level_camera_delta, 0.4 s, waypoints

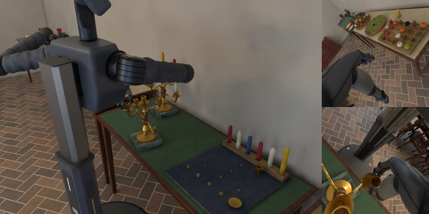R -197 621 1262, 16 97 20, -61 25 -75, 25, tips 16 27 124, 24 67 125, 6 68 125, -10 40 60, -21 40 54. L -642 465 1566, 0 100 0, 19 0 -98, 96, tips 15 12 123, 21 -106 124, 4 -106 125, -13 -107 122, -28 -104 102. Camera 889, -1 45 89, 100 3 0

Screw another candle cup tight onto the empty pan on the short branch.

R500500501501608499485t502528490i498487496m499484494r500501497l500501498 L500500501
